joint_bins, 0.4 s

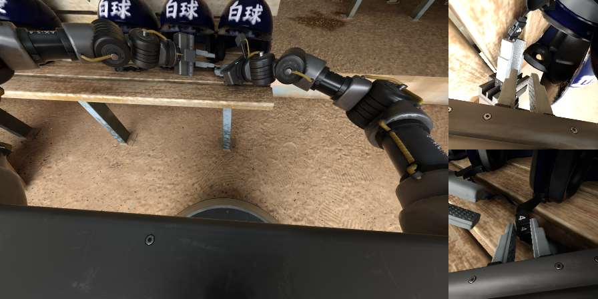R joints 76 18 -77 87 -29 -26 -100, 698 57 22, 63 65 -43, 75 -65 10, 22. L joints 101 40 -111 100 -8 1 -147, 661 89 79, 49 -78 -39, 57 -5 82, 18. Torso joints 144. Head 4 59. Camera 118 5 394, 51 3 -86, 7 -100 0

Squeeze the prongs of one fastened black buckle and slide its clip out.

135 137 116 128 144 150 75 1 128 128 128 128 128 128 128 42 128 128 128
